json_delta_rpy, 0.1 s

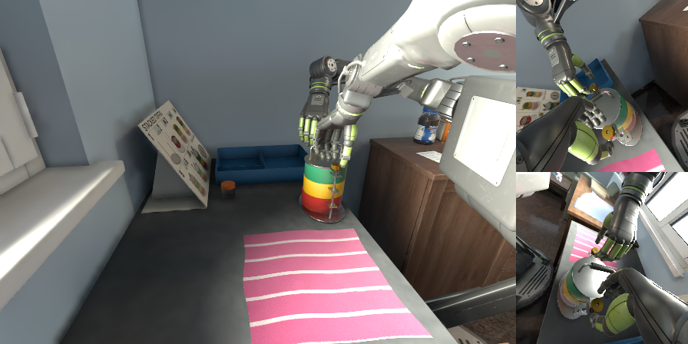R 411 -203 185, -2 -5 -100, 16 99 -5, 37, tips 15 21 124, 21 73 125, 4 73 125, -13 73 121, -28 75 109. L 368 -60 186, -1 7 -100, -35 93 6, 37, tips 15 -21 124, 21 -73 125, 4 -73 125, -13 -74 122, -27 -76 109. Base. Camera 456 565 420, 17 -90 -41, -98 -18 -1

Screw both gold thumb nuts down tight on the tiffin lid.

{"right": {"position": {"x": 0.3, "y": -0.6, "z": 0.1}, "rotation": {"roll": 0.1, "pitch": 0.1, "yaw": 8.7}}, "left": {"position": {"x": 0.5, "y": -0.4, "z": -0.6}, "rotation": {"roll": -0.1, "pitch": -0.3, "yaw": 8.6}}}
